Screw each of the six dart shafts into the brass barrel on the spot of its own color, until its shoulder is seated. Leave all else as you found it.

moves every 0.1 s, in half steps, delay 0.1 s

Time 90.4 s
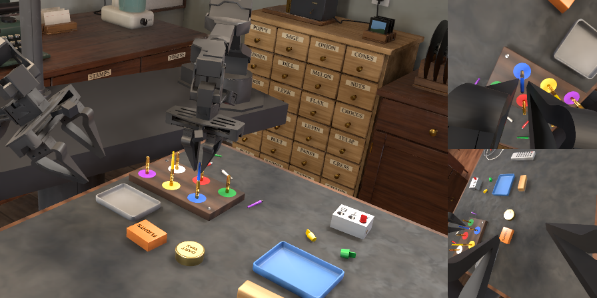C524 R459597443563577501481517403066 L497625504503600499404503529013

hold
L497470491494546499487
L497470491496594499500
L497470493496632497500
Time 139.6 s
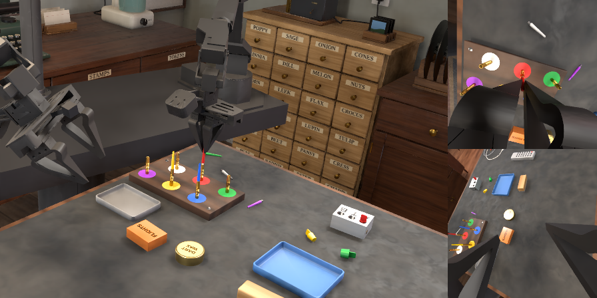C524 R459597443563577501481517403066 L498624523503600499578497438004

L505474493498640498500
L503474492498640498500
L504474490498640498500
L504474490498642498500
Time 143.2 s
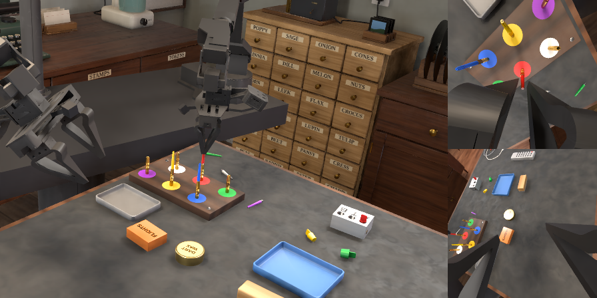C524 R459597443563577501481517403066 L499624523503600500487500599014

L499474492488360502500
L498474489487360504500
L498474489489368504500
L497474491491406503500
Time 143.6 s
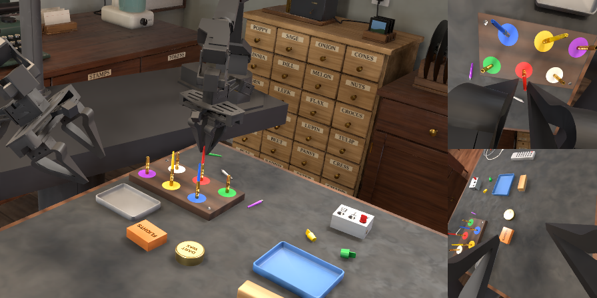C524 R459597443563577501481517403066 L499624523503600499417503556014

L499474492491450503500
hold
hold
L495488495496498501500
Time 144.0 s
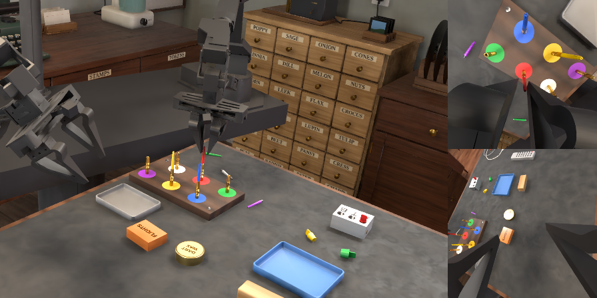C524 R459597443563577501481517403066 L499624523503600500404503528014

L490500500498500502500
L490502500
L490500500500508502487
L492496499500546500500
L494494499500592500500
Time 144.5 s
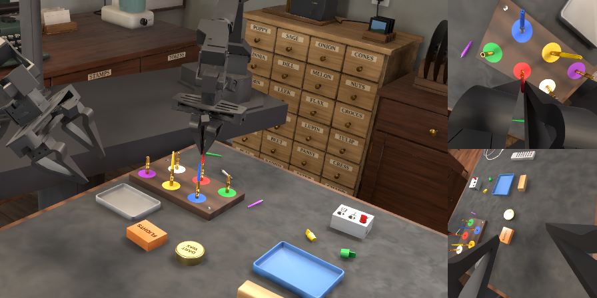C524 R459597443563577501481517403066 L498625523503600500404503529004

L496488497500628500500
L497480495498640498500
L497480495498642498500
L497480495498642498500
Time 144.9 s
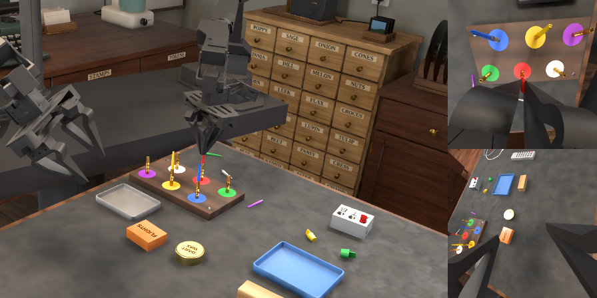C524 R459597443563577501481517403066 L499625523503600500448502585004

L497480495498644498500
L497478495500644498500
L497478495500642498500
L497478495500642498500
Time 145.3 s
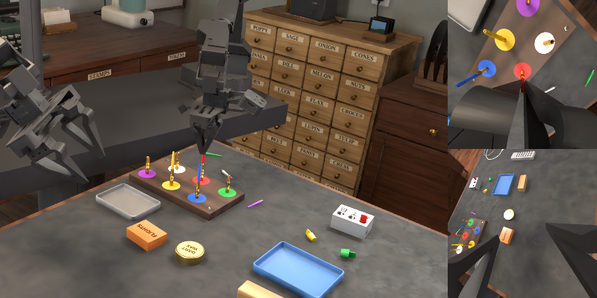C524 R459597443563577501481517403066 L499625523503600499531500595004

L497478495500642498500
L497478495500642498500
L497478495500642498500
L499478496500642498500
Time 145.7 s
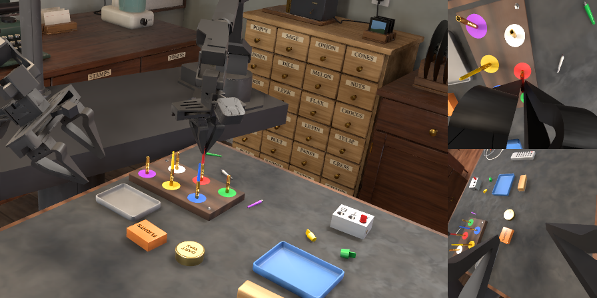C524 R459597443563577501481517403066 L498625523503600499592498539004

L499478496500642498500
L499478496500642498500
L499478496500642498500
L499478494500642498500
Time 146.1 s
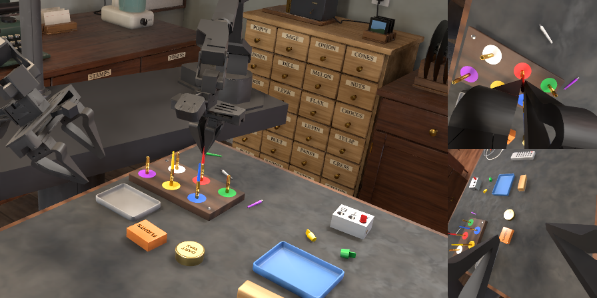C524 R459597443563577501481517403066 L498625523503600499590497457004

L499478496500642498500
L499478496500642498500
L499478496500642498500
L499478496500642498500
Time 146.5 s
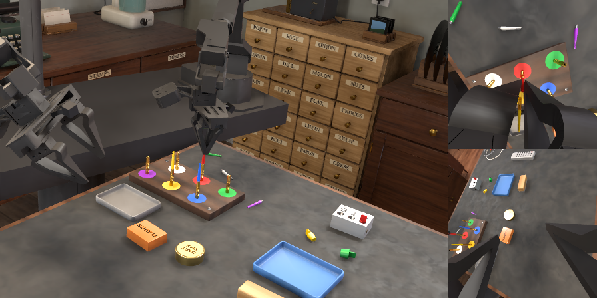C524 R459597443563577501481517403066 L498625523503600499527499404004

L499478496500642498500
L499478494500642498500
L501478494498642498500
L499478494498642498500
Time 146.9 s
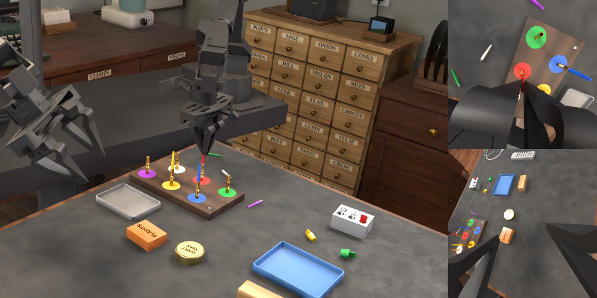C524 R459597443563577501481517403066 L498625523503600500445501417004

L499478494498642498500
L497478493498634500500
L497478493498594500500
L497478493496542501510
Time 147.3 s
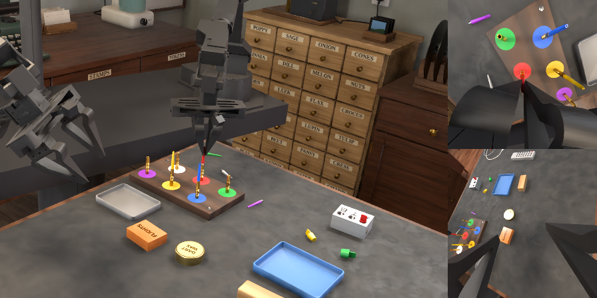C524 R459597443563577501481517403066 L498625523503600500401503485004

L497478493494468501500
L497478493491412503500
L497478491491374503500
L497478491491362503500
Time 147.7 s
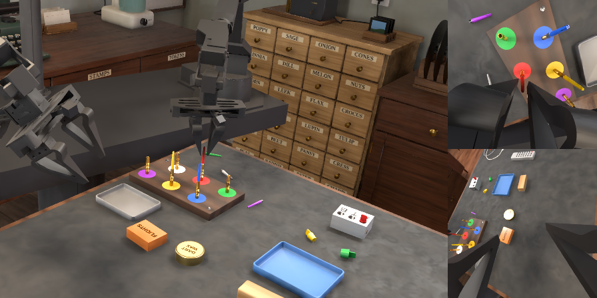C524 R459597443563577501481517403066 L498625523503600500407503465014

L499478492491358503500
L499478492491358503500
L499478492491358503500
L499478492491358503500
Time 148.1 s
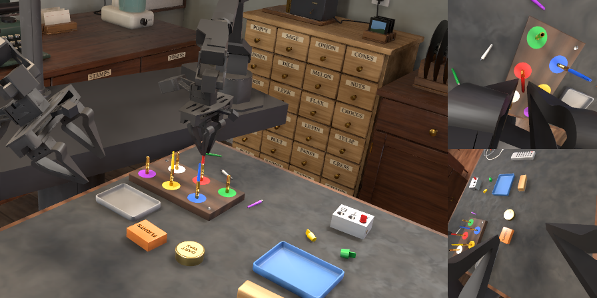C524 R459597443563577501481517403066 L498624523503600500465501406014

L499480492491358503500
L499480492489358502500
L499480492489358502500
L499480492489358502500
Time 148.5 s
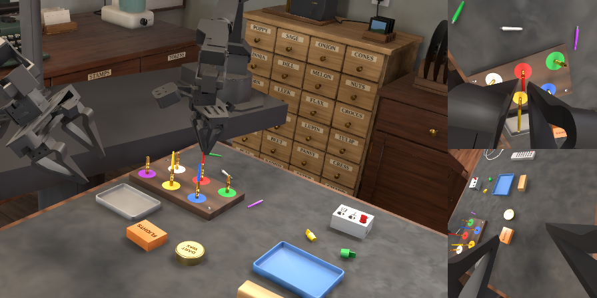C524 R459597443563577501481517403066 L498624523503600500548498412014

L497480493491358503500
L497480493491360503500
L497480493491360503500
L499480494491360503500
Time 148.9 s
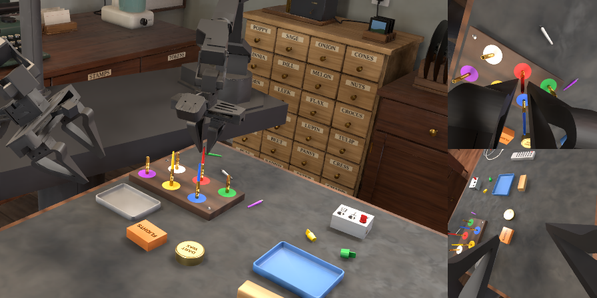C524 R459597443563577501481517403066 L498624523503600500598497478014

L499480494491358503500
L497480493491358503500
L499480494491358503500
L499480494491358503500
